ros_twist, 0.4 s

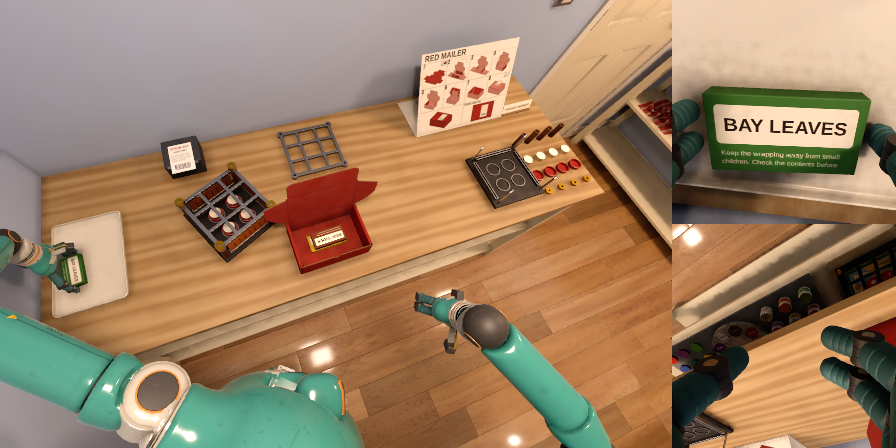R 423 -217 231, 31 8 -95, -26 97 0, 46, tips 0 -32 145, 12 32 147, -12 32 147. L 143 772 24, 1 1 -100, -67 -74 -1, 108, tips 0 63 146, 12 -61 147, -12 -62 147. Base. Camera 191 20 974, 40 8 -91, 38 -92 8

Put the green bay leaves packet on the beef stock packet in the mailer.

right_twist: {linear: {x: 0.000, y: 0.000, z: 0.000}, angular: {x: 0.00, y: 0.00, z: 0.00}}
right_gripper: {position: 0.046}
right_thumb: {thumb_x: 0.000, thumb_y: 0.000, thumb_z: 0.000}
right_index: {index_x: 0.000, index_y: 0.000, index_z: 0.000}
right_middle: {middle_x: 0.000, middle_y: 0.000, middle_z: 0.000}
left_twist: {linear: {x: 0.000, y: -0.001, z: -0.004}, angular: {x: 0.00, y: 0.00, z: 0.00}}
left_gripper: {position: 0.099}
left_thumb: {thumb_x: 0.000, thumb_y: -0.009, thumb_z: -0.002}
left_index: {index_x: 0.000, index_y: 0.009, index_z: 0.000}
left_middle: {middle_x: 0.000, middle_y: 0.009, middle_z: 0.000}
cmd_vel: {linear: {x: 0.000, y: 0.000}, angular: {z: 0.000}}
